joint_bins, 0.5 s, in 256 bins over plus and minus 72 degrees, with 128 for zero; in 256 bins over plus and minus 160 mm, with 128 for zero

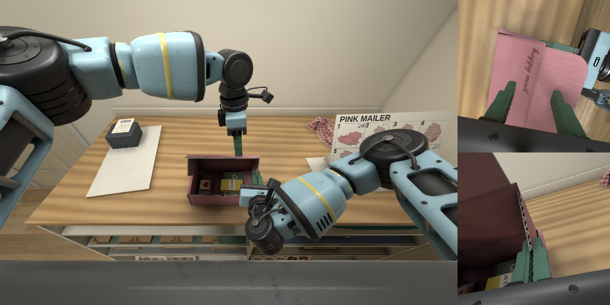R joints 93 19 -126 125 -5 -108 126, 443 -92 123, 97 -5 -24, -6 -100 -4, 2. L joints 119 7 -105 77 118 -79 -24, 464 -27 237, -11 -10 -99, -99 -1 11, 50. Torso joints 502. Base. Head 0 46. Camera 115 0 568, 70 0 -72, 0 -100 0

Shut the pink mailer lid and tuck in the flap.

128 128 128 128 128 128 128 0 122 128 123 132 124 136 130 118 128 128 128 128 128 128
